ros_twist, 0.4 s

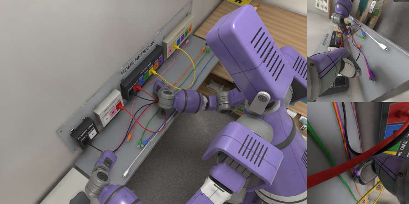R 545 -149 14, -5 -75 -66, 100 -7 0, 8, tips 15 31 124, 15 63 125, 6 43 75, -10 40 66. L 526 374 75, 60 3 -80, -4 100 1, 0, tips 15 -42 124, 17 -53 126, 6 -44 70, -10 -40 62. Base. Camera 100 543 1077, 35 -45 -82, -82 -58 -3

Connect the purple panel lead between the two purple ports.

right_twist: {linear: {x: 0.000, y: 0.000, z: 0.000}, angular: {x: 0.00, y: 0.00, z: 0.00}}
right_gripper: {position: 0.006}
right_thumb: {thumb_x: 0.000, thumb_y: 0.000, thumb_z: 0.000}
right_index: {index_x: 0.000, index_y: 0.000, index_z: 0.000}
right_middle: {middle_x: 0.000, middle_y: 0.000, middle_z: 0.000}
right_ring: {ring_x: 0.000, ring_y: 0.000, ring_z: 0.000}
left_twist: {linear: {x: 0.065, y: 0.019, z: -0.039}, angular: {x: -0.02, y: 0.06, z: -0.71}}
left_gripper: {position: 0.000}
left_thumb: {thumb_x: 0.000, thumb_y: 0.000, thumb_z: 0.000}
left_index: {index_x: 0.000, index_y: -0.002, index_z: 0.001}
left_middle: {middle_x: 0.000, middle_y: 0.000, middle_z: -0.002}
left_ring: {ring_x: 0.000, ring_y: -0.001, ring_z: -0.002}
cmd_vel: {linear: {x: 0.000, y: 0.000}, angular: {z: 0.000}}
